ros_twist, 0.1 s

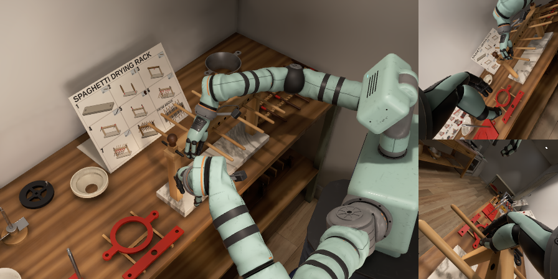R 547 100 246, -2 11 -99, 20 97 10, 5, tips 12 34 104, 18 53 107, 4 52 108. L 440 332 386, 0 0 -100, -87 50 0, 35, tips 12 -16 105, 18 -63 105, 4 -63 105. Base. Camera 115 905 1250, 30 -63 -72, -90 -44 1

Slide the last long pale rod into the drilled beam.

right_twist: {linear: {x: 0.000, y: 0.000, z: 0.000}, angular: {x: 0.00, y: 0.00, z: 0.00}}
right_gripper: {position: 0.000}
right_thumb: {thumb_x: 0.000, thumb_y: 0.000, thumb_z: 0.000}
right_index: {index_x: 0.000, index_y: 0.000, index_z: 0.000}
right_middle: {middle_x: 0.000, middle_y: 0.000, middle_z: 0.000}
left_twist: {linear: {x: 0.000, y: 0.000, z: 0.000}, angular: {x: 0.00, y: 0.00, z: 0.00}}
left_gripper: {position: 0.034}
left_thumb: {thumb_x: 0.000, thumb_y: 0.000, thumb_z: 0.000}
left_index: {index_x: 0.000, index_y: 0.000, index_z: 0.000}
left_middle: {middle_x: 0.000, middle_y: 0.000, middle_z: 0.000}
cmd_vel: {linear: {x: 0.000, y: 0.000}, angular: {z: 0.00}}
